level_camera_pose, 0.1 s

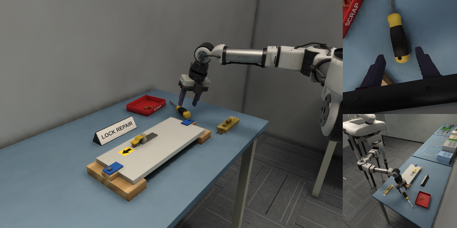R 70 394 933, -23 96 18, 92 15 36, 54. Base. Camera 459, 0 43 90, 100 -1 0
R517599483477596518592515536054 B500500500

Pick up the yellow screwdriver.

R517600484477596518592516536042
